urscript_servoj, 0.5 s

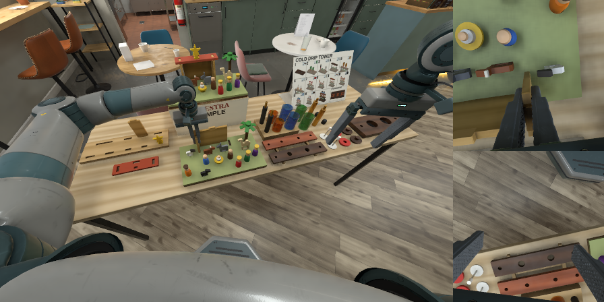R joints 91 65 -74 123 100 -104 59, 479 -353 280, 0 0 -100, 0 100 0, 128. L joints 76 41 -82 106 -101 91 -94, 583 200 99, 0 -1 -100, -36 93 -1, 10. Torso joints 664. Base. Camera 129 7 640, 60 7 -80, 11 -99 0
servoj([1.5923, 1.1317, -1.2876, 2.1392, 1.7432, -1.8185, 1.0302]) # right
rq_move(0) # right
servoj([1.3202, 0.7075, -1.4341, 1.8556, -1.7628, 1.5886, -1.6395]) # left
rq_move(236) # left
set_torso([0.664])
set_base([0.000, 0.000, 0.0000])

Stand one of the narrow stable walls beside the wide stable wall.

servoj([1.3189, 0.7050, -1.4368, 1.8534, -1.7653, 1.5897, -1.6388]) # left
rq_move(208) # left
set_base([0.000, 0.000, 0.0002])
